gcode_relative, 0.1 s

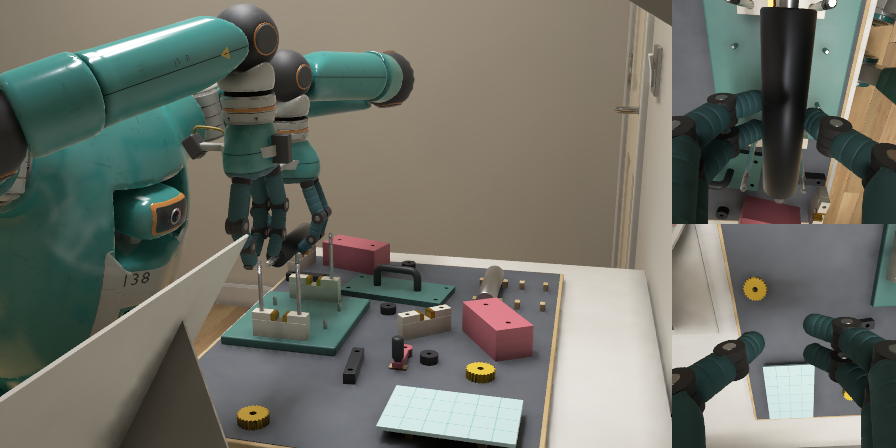R 432 -172 1009, 0 1 -100, -14 99 1, 26, tips 0 -22 146, 12 21 147, -12 21 147. L 352 55 946, 0 0 -100, -99 -14 0, 24, tips 0 20 145, 12 -20 146, -12 -20 147. Base. Camera 898 -932 1285, -42 87 -27, 90 43 -2

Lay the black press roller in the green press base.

T2 G91 G1 X0.2 Y0.2 Z-11.1 A0.0 B0.0 C0.0 S8.9
